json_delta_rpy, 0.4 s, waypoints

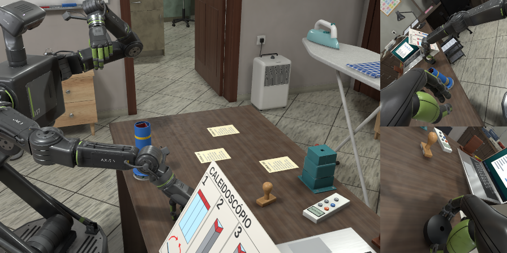R 730 -287 25, -1 0 -100, 100 6 -1, 51, tips 15 10 125, 24 77 125, 5 76 125, -10 40 62, -21 39 57. L 283 108 336, 1 -1 -100, -55 84 -1, 7, tips 15 -36 125, 23 -57 125, 6 -58 126, -10 -40 66, -21 -39 60. Base. Camera 991 -1218 796, -23 87 -44, 97 26 0

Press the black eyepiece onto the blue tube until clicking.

{"right": {"position": {"x": -17.2, "y": 36.1, "z": 57.2}, "rotation": {"roll": -1.2, "pitch": 0.4, "yaw": 0.0}, "grip": 0.38, "thumb": {"thumb_x": 3.9, "thumb_y": 46.7, "thumb_z": -14.1}, "index": {"index_x": -2.2, "index_y": -24.9, "index_z": -6.0}, "middle": {"middle_x": 0.3, "middle_y": -23.9, "middle_z": -8.0}, "ring": {"ring_x": 0.1, "ring_y": -0.1, "ring_z": -4.0}, "little": {"little_x": 0.2, "little_y": 0.0, "little_z": -3.0}}, "left": {"position": {"x": -0.3, "y": -0.4, "z": 0.1}, "rotation": {"roll": 0.1, "pitch": 0.0, "yaw": 0.0}, "grip": 0.06, "thumb": {"thumb_x": 0.0, "thumb_y": 0.1, "thumb_z": 0.0}, "index": {"index_x": 0.1, "index_y": 0.5, "index_z": 0.1}, "middle": {"middle_x": 0.0, "middle_y": 0.8, "middle_z": -0.9}, "ring": {"ring_x": 0.0, "ring_y": 0.0, "ring_z": 0.1}, "little": {"little_x": 0.4, "little_y": 0.0, "little_z": -0.8}}, "base": {"forward": 0.1, "left": -0.2, "turn_left": 0.0}}
